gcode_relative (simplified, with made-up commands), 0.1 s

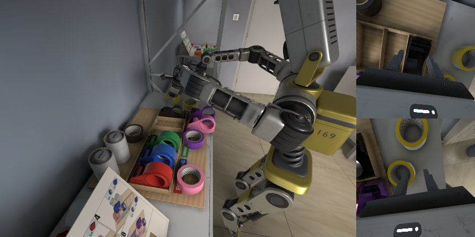R 606 -215 127, 31 15 -94, 44 -90 0, 41. L 612 39 130, 34 16 -93, 42 -91 0, 60. Base. Camera 109 681 605, 46 -66 -59, -82 -57 1

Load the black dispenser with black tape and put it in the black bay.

T2 G91 G1 X1.0 Y0.3 Z-2.6 A0.0 B0.0 C0.0 S60.6
